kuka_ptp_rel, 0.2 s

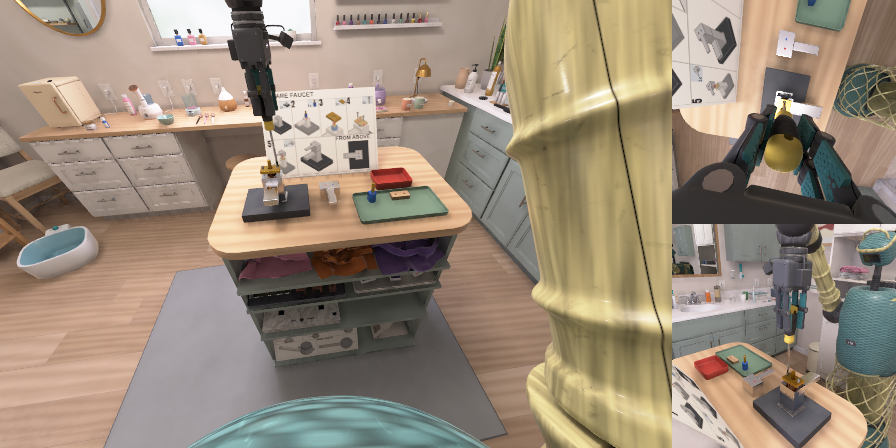R joints 141 -4 46 65 155 86 133, 775 118 302, -1 0 -100, -100 1 1, 31. Torso joints 504. Base. Camera 131 -34 463, 76 -2 -65, -4 -100 -2

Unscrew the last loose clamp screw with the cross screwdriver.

PTP_REL {A1 -2.07, A2 1.82, A3 4.66, A4 0.12, A5 -4.88, A6 1.47, A7 -18.72}
GRIP(0.0)
